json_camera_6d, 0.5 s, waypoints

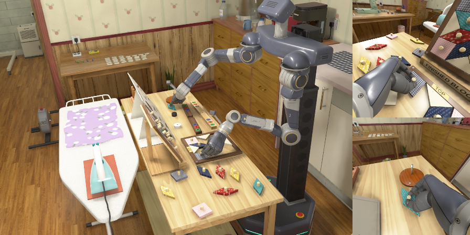R -29 -91 2280, -48 66 59, 36 -46 81, 3, tips 15 32 124, 16 56 125, 7 44 73, -10 40 65, -21 39 59. L 133 178 1730, -59 65 48, 17 -48 86, 2, tips 15 -34 124, 16 -57 125, 7 -45 62, -10 -43 56, -22 -42 51. Base. Camera 1010, -7 -88 -47
{"right": {"position": [-0.029, -0.091, 2.280], "rotation": [-0.801, -0.598, 0.015, 0.360, -0.462, 0.811], "gripper": 0.003, "thumb": [0.015, 0.032, 0.124], "index": [0.016, 0.056, 0.125], "middle": [0.007, 0.044, 0.073], "ring": [-0.010, 0.040, 0.065], "little": [-0.021, 0.039, 0.059]}, "left": {"position": [0.133, 0.178, 1.730], "rotation": [-0.787, -0.593, -0.173, 0.171, -0.478, 0.862], "gripper": 0.002, "thumb": [0.015, -0.034, 0.124], "index": [0.016, -0.057, 0.125], "middle": [0.007, -0.045, 0.062], "ring": [-0.010, -0.043, 0.056], "little": [-0.022, -0.042, 0.051]}, "base": [0.000, 0.000, 0.000]}

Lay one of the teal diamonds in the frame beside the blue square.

{"right": {"position": [-0.029, -0.111, 2.266], "rotation": [-0.812, -0.584, -0.006, 0.328, -0.465, 0.822], "gripper": 0.000, "thumb": [0.016, 0.046, 0.120], "index": [0.018, 0.042, 0.120], "middle": [0.007, 0.044, 0.067], "ring": [-0.010, 0.040, 0.059], "little": [-0.021, 0.039, 0.054]}, "left": {"position": [0.132, 0.179, 1.731], "rotation": [-0.788, -0.591, -0.174, 0.170, -0.480, 0.861], "gripper": 0.003, "thumb": [0.015, -0.032, 0.124], "index": [0.016, -0.058, 0.125], "middle": [0.007, -0.045, 0.063], "ring": [-0.010, -0.043, 0.056], "little": [-0.022, -0.042, 0.051]}, "base": [0.000, 0.000, 0.000]}
